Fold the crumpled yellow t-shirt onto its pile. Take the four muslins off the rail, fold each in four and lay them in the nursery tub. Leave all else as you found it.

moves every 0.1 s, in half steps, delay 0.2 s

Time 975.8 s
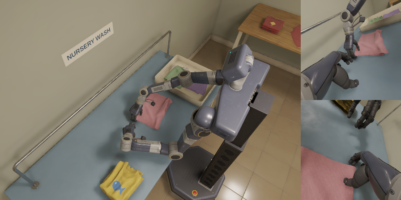C552 R480849479506600507437509423052t515514624i524580625m506580625r490540566l478539559e563767504 L476831434515595527512525404062t515492624i524415626m506415625r490460566l479461559e542805391

Rt500506500i500496500m500496500
Rt500507500i500495500m500495500
Ri500495500m500495500
Rt500504500i500495500m500495500
Rt500504500i500495500m500495500
Rt500504500i500495500m500495500
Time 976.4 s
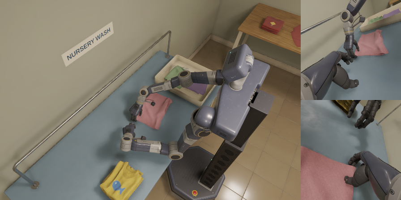C552 R480849479505600507437509423039t515520624i524574625m506574625r490540566l478539559e563767504 L476831434515595527512525404062t515492624i524415626m506415625r490460566l479461559e542805391

Rt500504500i500495500m500495500
Rt500504500i500495500m500495500
Rt500505500i500495500m500495500
Rt500505500i500495500m500495500
Rt500505500i500495500m500495500
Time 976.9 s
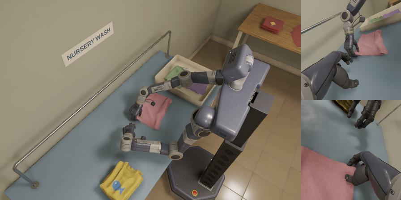C552 R480849479505600507437509423024t515527625i524566625m506566625r490540566l478539559e563767504 L476831434515595527512525404062t515492624i524415626m506415625r490460566l479461559e542805391

Rt500505500i500495500m500495500
Rt500505500i500495500m500495500
Rt500505500i500494500m500495500
Rt500505500i500494500m500495500
Rt500505500i500494500m500495500
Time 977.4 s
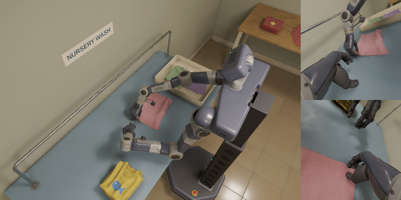C552 R480849479505600507437509423009t515534625i524558626m506558625r490540566l478539559e563767504 L476831434515595527512525404062t515492624i524415626m506415625r490460566l479461559e542805391

Rt500506500i500494500m500495500
Rt500507500i500493499m500495500
Rt500508499i499493498m500494499
Rt500508499i499494498m500494499
Rt501509497m500497498
